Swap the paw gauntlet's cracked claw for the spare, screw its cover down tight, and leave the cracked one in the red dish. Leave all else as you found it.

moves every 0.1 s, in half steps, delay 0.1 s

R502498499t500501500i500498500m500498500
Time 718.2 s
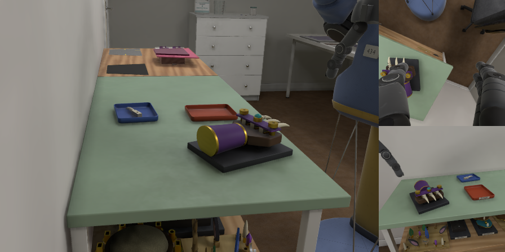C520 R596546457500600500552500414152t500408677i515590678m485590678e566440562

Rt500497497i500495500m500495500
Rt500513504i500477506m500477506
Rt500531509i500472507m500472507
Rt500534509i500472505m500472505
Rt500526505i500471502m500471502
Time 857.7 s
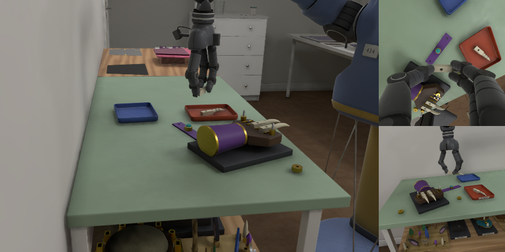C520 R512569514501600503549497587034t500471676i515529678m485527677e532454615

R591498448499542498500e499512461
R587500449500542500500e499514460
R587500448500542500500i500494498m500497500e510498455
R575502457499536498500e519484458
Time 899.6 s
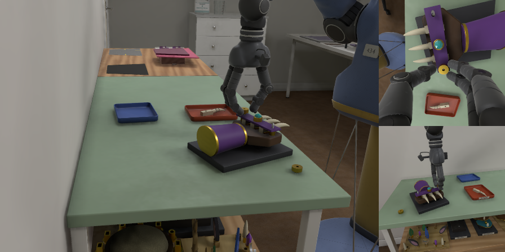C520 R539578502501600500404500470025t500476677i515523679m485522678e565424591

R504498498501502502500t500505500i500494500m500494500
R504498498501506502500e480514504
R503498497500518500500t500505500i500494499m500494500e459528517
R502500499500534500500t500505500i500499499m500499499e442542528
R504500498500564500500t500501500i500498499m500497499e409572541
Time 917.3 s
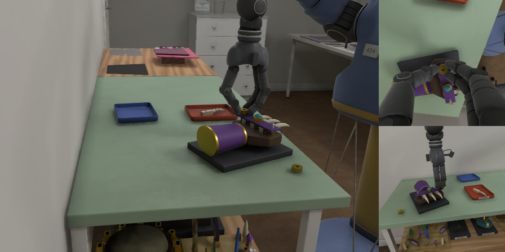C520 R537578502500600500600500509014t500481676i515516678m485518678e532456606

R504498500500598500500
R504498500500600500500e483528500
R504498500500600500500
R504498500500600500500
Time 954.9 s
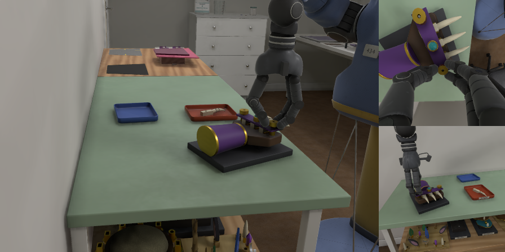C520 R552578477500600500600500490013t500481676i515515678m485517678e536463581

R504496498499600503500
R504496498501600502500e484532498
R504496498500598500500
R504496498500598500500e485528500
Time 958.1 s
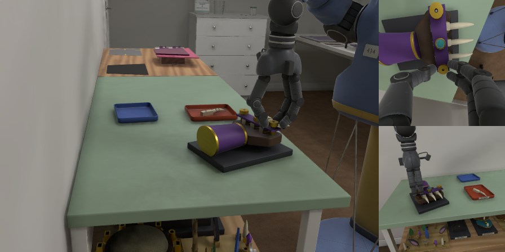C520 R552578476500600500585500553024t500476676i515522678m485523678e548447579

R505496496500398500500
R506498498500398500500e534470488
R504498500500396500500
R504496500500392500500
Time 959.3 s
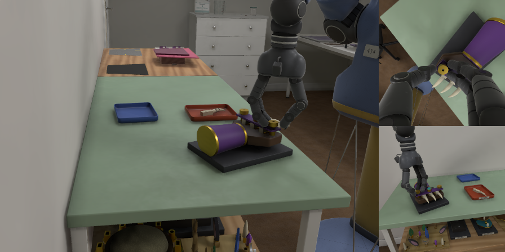C520 R554578476500600500402500521024t500476676i515522678m485523678e575427570

R503498501500394500500
R503498501500416500500
R501496502500460500500
R503498501500490500500
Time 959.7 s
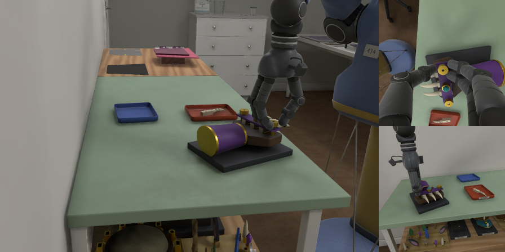C520 R554578477500600500407500464024t500476676i515522678m485523678e583423566

R502498499
hold
R502498499500502500500t500505500i500496501m500494500
R502498499500504500500e482508503
R502498499500512500500i500496500e466514512
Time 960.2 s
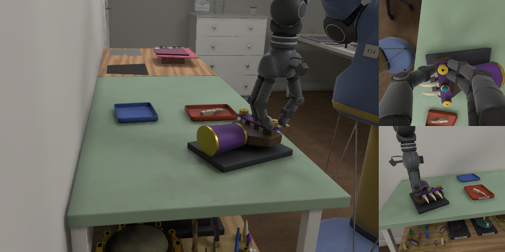C520 R553578477500600500407500464020t500478676i515521678m485520678e582424567

R504498498500524500500t500499500i500494500m500494500e451522518
R504498498500550500500t500499500i500494500m500499500e419542529
R503498497500580500500t500502499i500499499m500498499e380572540
R504500498501600502500t500506498i500497498m500495497e389576534
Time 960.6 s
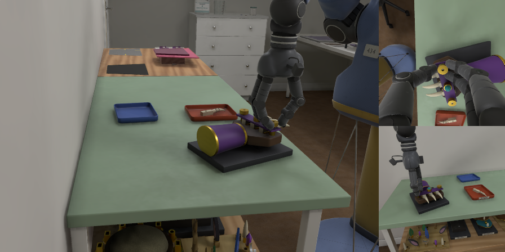C520 R553578476500600500400500492017t500478677i515516679m485518679e565432574

R503500501501606502500t500509497i500496497m500492497
R506498498501606502500t500510497i500495498
R505498496501606502500
R502498499500606500500t500508497m500493497
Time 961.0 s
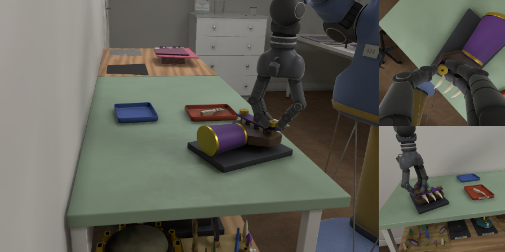C520 R553578476500600500423500564014t500481676i515516677m485518678e553442578

R502498499500604500500i500494498m500492497e467538503
R502498499500602500500
R502496499500602500500
R502498499500602500500e472536500
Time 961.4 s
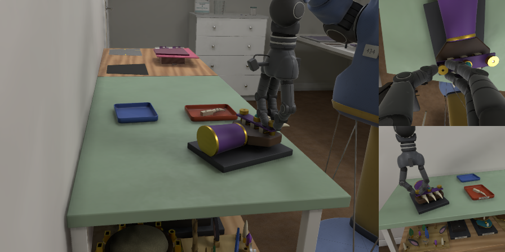C520 R553578476500600499490501599014t500481676i515516678m485517678e545450580

R502498499503600501500
R502496499503600501500
R502498499500594500500
R503498501500588500500e487518501
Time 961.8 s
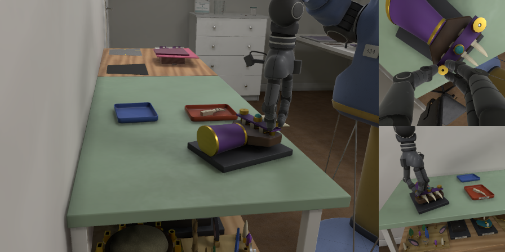C520 R552578476500600500559500580014t500481676i515516678m485517678e540457581

R503496501501590502500
R503496501501598502500e485524500
R503498501500600500500
R503496501500600500500
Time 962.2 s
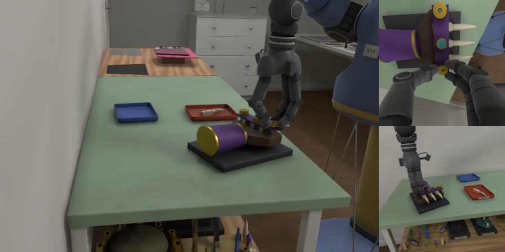C520 R552578477500600500597500524014t500481676i515516678m485517678e537461581

R503498501501602502500e481532501
R503496501501602502500
R503496501501600502500
R503498501500598500500e483530500
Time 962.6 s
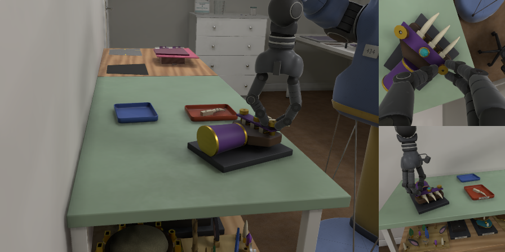C520 R552578477500600500587500451014t500481676i515516678m485518678e533468582

R503496501500598500500
R504496500500596500500
R504496500501596502500e488528498
R504498500501594502500
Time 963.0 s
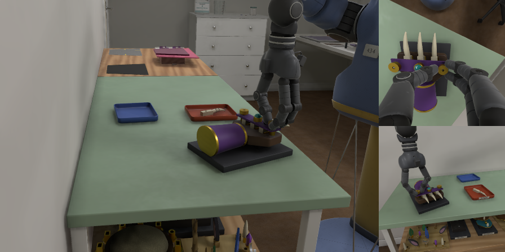C520 R553578477500600500534500406013t500481676i515516678m485517678e530473582

R504496500501590502500e499502498
R502496499500592500500e506486500
R504498498500594500500
R503496501500578500500
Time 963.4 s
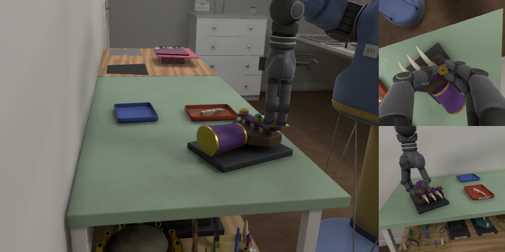C520 R553578477500600500467500406014t500481676i515516678m485517678e530474582

R503496501500542500500
hold
hold
R502496499500488500500t500507498i500496499m500494498e514474497
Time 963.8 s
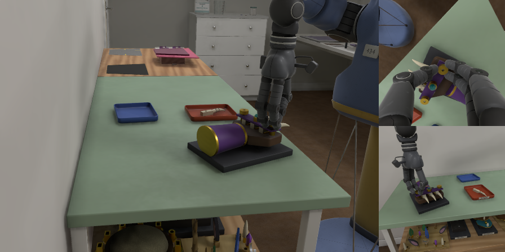C520 R553578477500600500442500418014t500481676i515516678m485518678e529475582

R500496500500472500500t500502499i500498499m500498499e523454497
R501496502501442502500t500499500i500501500m500501500
R499496503500416500500t500498500i500502500m500502500e517468500
R498496501500404500500t500497500i500503500m500503500
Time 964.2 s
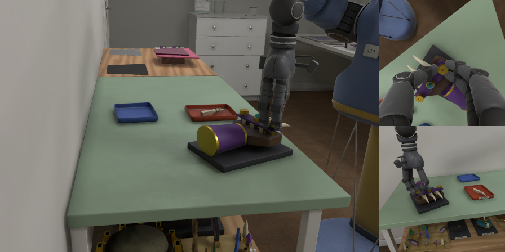C520 R553578477500600500469500405016t500480676i515517678m485518678e533467582

R500496500500402500500t500497500m500504500
R502496499500400500500t500499500i500501499m500503500e517472495
R502498499500402500500
R501496497500404500500e519472494
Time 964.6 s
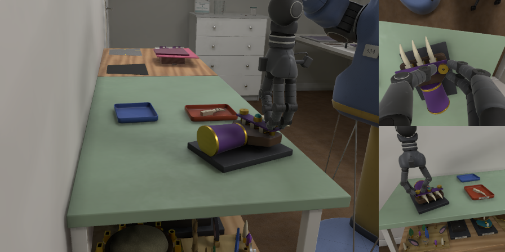C520 R552578477500600500540500408022t500477676i515521678m485522678e537460582

R501498497500408500500i500502500m500501500
R501496497500412500500t500499500e509490496
R502498499500408500500
R501498497500402500500
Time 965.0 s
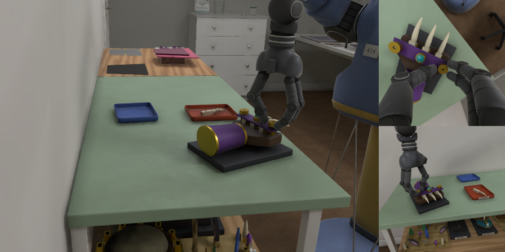C520 R552578477500600500589500454023t500477676i515522678m485523678e540456581

R503498497500400500500e524472490
R505498496500398500500
R503498497500396500500e528470489
R501496497500396500500
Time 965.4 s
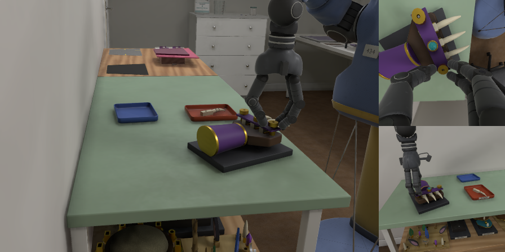C520 R552578476500600500596500527024t500476676i515522678m485523678e546449579

R504496498500398500500e530470490
R506496498500398500500
R506498498500398500500e533470486
R506498498499394498500
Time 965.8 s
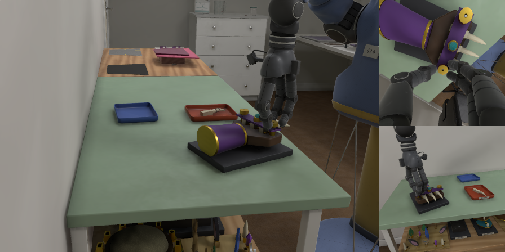C520 R552578476500600500551500586024t500476676i515522678m485523678e553442577

R504498500499392498500e536468488
R504498500500394500500
R506496500500394500500
R506496500500392500500
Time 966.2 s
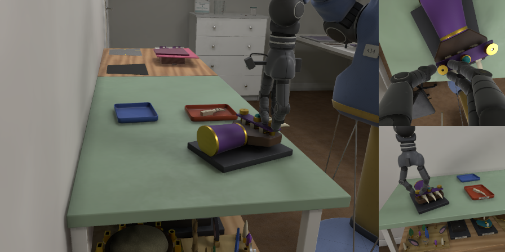C520 R553578476500600500475500597024t500476676i515522678m485523678e562435574

R503496501500394500500e543472485
R503498501499394498500
R504498500499392498500
R503498503500392500500e547476479
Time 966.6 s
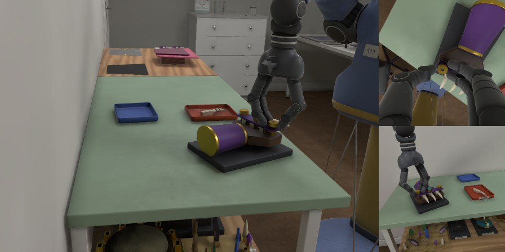C520 R553578476500600500413500549024t500476676i515522678m485523678e572429571

R503498503500392500500
R503498503500392500500
R503498501499418498500
R500498500499460498500
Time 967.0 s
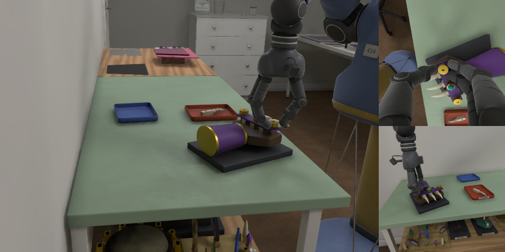C520 R554578477500600500404500473024t500476676i515522678m485523678e581424567

R500498500500490500500
hold
hold
hold
